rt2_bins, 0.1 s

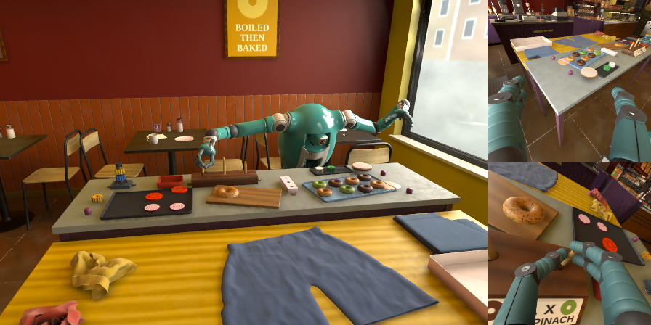R 533 -770 958, 85 -26 -45, -3 -89 46, 3, tips 0 -10 145, 12 8 146, -12 11 146. L 341 435 1089, 72 -61 -32, -64 -77 1, 126, tips 0 75 145, 12 -74 147, -12 -74 147. Base. Camera 2092 -844 1514, -93 17 -33, 18 98 0

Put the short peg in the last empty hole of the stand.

0 128 128 128 129 128 128 255 128 124 129 128 130 128 128 132 129 128 128 128 128 128 128 0 128 128 128 128 128 128 128 128 128 128 128 128
